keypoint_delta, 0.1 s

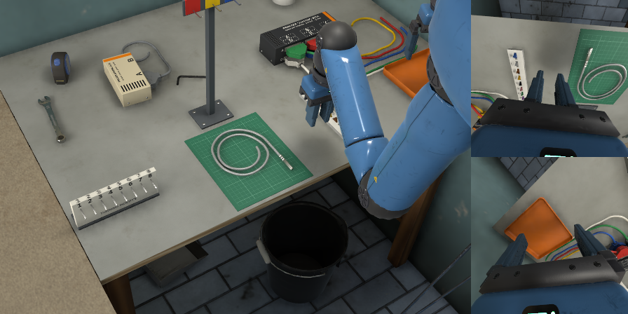R 489 877 1163, 0 100 0, -100 0 -6, 94. L 209 927 983, -3 100 7, -91 0 -42, 26. Base. Camera 1013, 2 73 68, 100 -2 0

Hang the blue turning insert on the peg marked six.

R500500500 L540510523507501485504500491 B500500500
